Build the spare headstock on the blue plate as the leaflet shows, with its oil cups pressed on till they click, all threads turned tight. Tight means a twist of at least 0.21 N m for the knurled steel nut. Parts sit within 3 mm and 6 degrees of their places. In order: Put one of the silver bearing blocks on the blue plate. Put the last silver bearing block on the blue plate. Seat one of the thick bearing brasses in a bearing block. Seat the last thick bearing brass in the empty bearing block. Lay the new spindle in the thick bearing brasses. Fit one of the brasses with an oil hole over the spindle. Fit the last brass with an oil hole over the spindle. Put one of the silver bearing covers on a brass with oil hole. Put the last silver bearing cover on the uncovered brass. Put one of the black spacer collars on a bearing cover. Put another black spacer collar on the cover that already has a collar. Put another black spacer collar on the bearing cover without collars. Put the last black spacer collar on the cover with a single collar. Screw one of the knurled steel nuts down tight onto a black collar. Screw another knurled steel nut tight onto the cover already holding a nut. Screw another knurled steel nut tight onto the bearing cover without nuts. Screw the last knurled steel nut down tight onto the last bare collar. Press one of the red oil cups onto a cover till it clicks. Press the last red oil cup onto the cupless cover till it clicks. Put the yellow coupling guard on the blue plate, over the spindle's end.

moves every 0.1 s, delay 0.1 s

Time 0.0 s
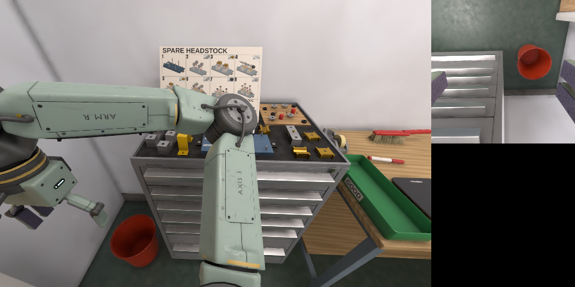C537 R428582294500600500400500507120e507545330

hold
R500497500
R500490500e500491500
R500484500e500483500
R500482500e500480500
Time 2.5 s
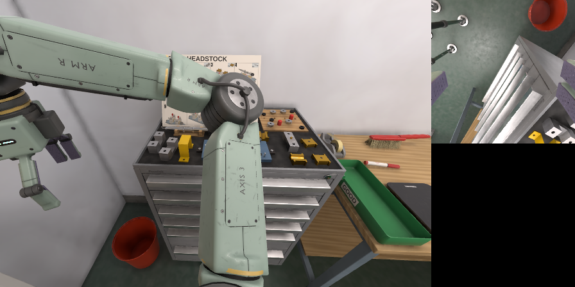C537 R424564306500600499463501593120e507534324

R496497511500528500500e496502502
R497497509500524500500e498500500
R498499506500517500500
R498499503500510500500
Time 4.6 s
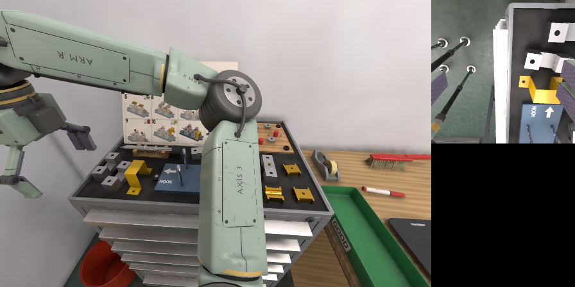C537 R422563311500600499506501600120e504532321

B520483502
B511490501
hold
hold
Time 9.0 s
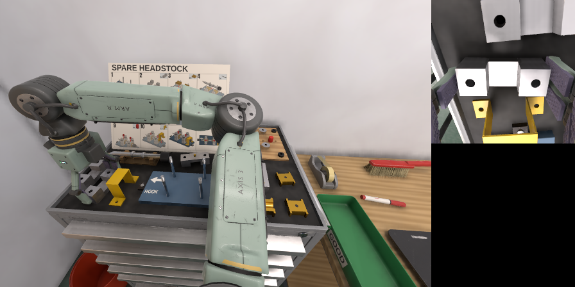C537 R421591325500600500520500598092e511545329

R503472500
R507461500500499500500
R516457500500498500500
R526459499
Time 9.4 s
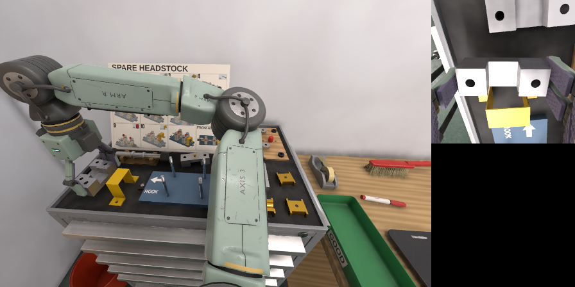C537 R423580325499600500520500598092e511540327

R539471500500497499500
R548482500500496499500
R553488500499496499500
R554490500499496499500e543512491
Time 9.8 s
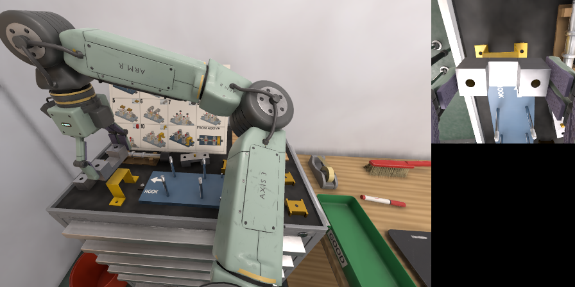C537 R438567325499600500516500599092e523537323

R553491500499496499500e541514490
R551492500500496499500e542508483
R541496499500496499500e536499479
R529501499e527500483
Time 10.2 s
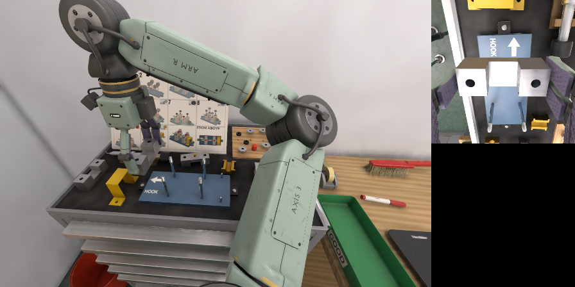C537 R461563325499600500510500600092e542542317

R516505500e515504492
R507506501499499500500e506505498
R502504500
R500501500500500500500
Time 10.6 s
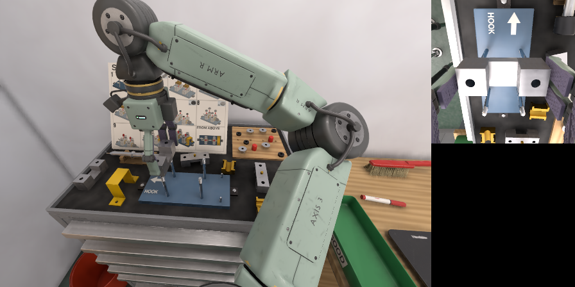C537 R469564325500600500507500600092e550543313

R500500500
hold
R500500500
R500503500
R500507500
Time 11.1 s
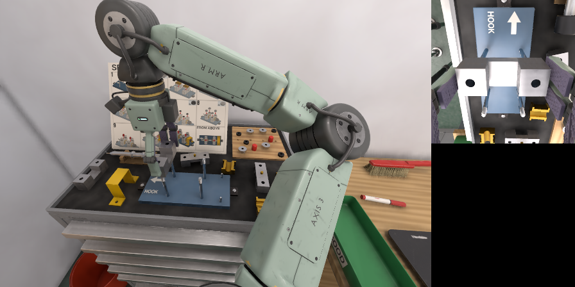C537 R469565325500600500507500600092e550543313

R500509501
R500509501
R500512500
R500516499e506501496
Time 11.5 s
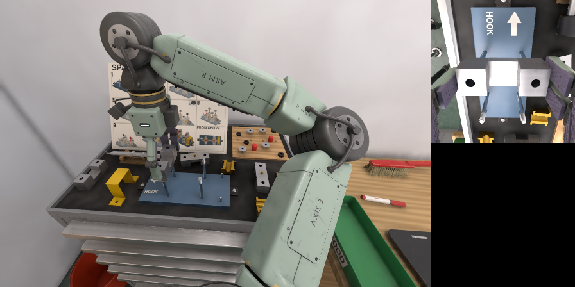C537 R469569325500600499507501600092e551545313

R500519500e509496491
R500520500e508499493
R500521500e506505498
R500521500
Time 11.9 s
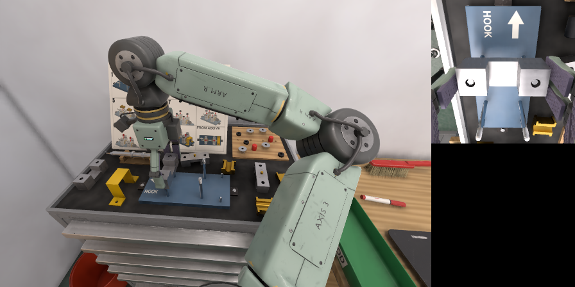C537 R469576325500600500507500600092e554545311

R500520500
R500516499
R500512500
R500507500
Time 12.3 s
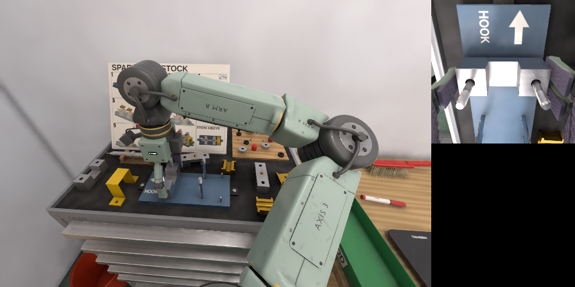C537 R469585325500600500507500600092e555548312

hold
R500500500
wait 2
R500500500500500500510
R500500500500500500508
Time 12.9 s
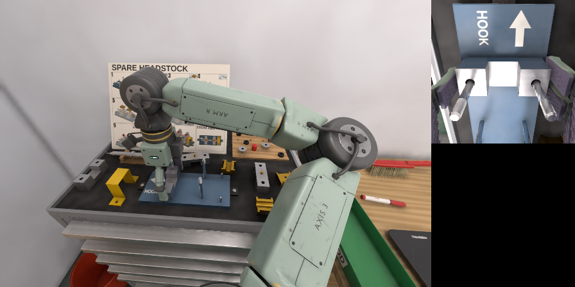C537 R469587325500600500507500600092e556549312

hold
hold
R500497500
R500491500
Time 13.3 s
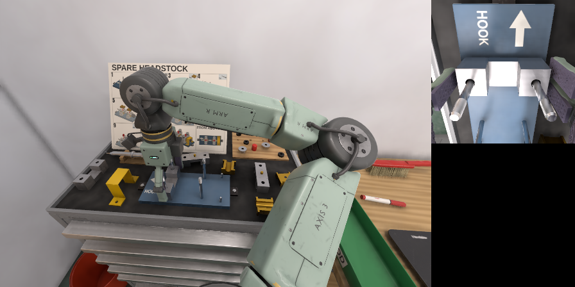C537 R469587325500600500507500600100e556549312

R495483501
R486476502
R472477504500500500504
R459485507
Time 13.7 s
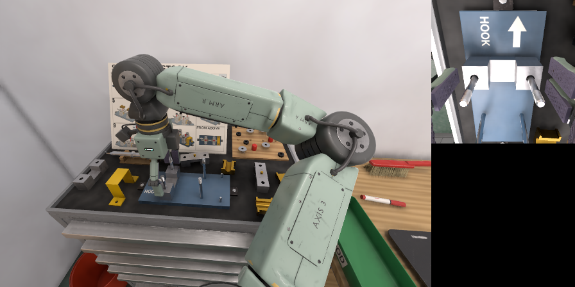C537 R466581325500600500507500600100e552546313

R452492508500501500500
R452495508
R456497507
R460500507e462497513
